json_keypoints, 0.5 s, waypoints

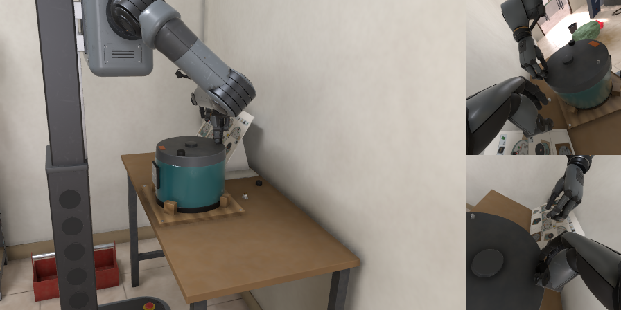R 394 73 237, 0 -1 -100, 41 91 -1, 27, tips 16 25 123, 26 69 124, 6 69 125, -13 40 66. L 409 249 272, 0 0 -100, -17 99 0, 29, tips 17 -24 123, 26 -70 125, 6 -69 124, -13 -40 67. Base. Camera -116 -1300 682, 36 87 -33, 93 -37 5
{"right": {"points": [394.1, 73.6, 356.7, 384.7, 51.0, 236.8, 404.0, 94.1, 236.5], "thumb": [16.3, 25.1, 123.5], "index": [25.5, 69.1, 124.3], "middle": [5.6, 68.6, 124.6], "ring": [-13.1, 40.3, 66.5]}, "left": {"points": [409.3, 249.0, 392.4, 404.9, 272.8, 272.4, 413.3, 224.5, 272.5], "thumb": [16.8, -24.0, 123.4], "index": [25.6, -69.7, 124.6], "middle": [5.6, -69.2, 124.1], "ring": [-13.1, -40.0, 66.6]}, "base": [0.0, 0.0, 0.000]}

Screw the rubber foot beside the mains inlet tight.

{"right": {"points": [396.5, 69.1, 357.3, 406.3, 47.2, 237.3, 388.1, 90.8, 237.2], "thumb": [16.4, 25.5, 123.5], "index": [25.4, 69.2, 124.3], "middle": [5.6, 68.7, 124.6], "ring": [-13.3, 40.6, 66.9]}, "left": {"points": [409.3, 248.8, 392.8, 404.9, 272.7, 272.8, 413.2, 224.2, 272.9], "thumb": [16.6, -23.8, 123.4], "index": [25.8, -69.1, 124.6], "middle": [5.6, -69.4, 124.1], "ring": [-13.2, -40.0, 66.7]}, "base": [-0.1, 0.0, -0.001]}
